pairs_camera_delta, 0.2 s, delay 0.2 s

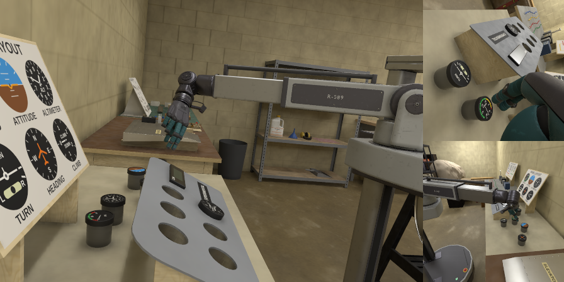R -137 4 1059, -50 86 6, 27 23 -94, 87, tips 15 -4 122, 24 98 121, 6 99 123, -9 32 78, -19 32 70. Base. Camera 368, 11 -98 -18

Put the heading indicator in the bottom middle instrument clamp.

position x=-44 y=+14 z=+100 rotation rx=-3.6 ry=+13.4 rz=+6.2 thumb thumb_x=+0 thumb_y=+0 thumb_z=+0 index index_x=+0 index_y=+0 index_z=+0 middle middle_x=+0 middle_y=+0 middle_z=+0 ring ring_x=+0 ring_y=+0 ring_z=+0 little little_x=+1 little_y=+1 little_z=+0 | base forward=+0 left=+0 turn_left=+0.0
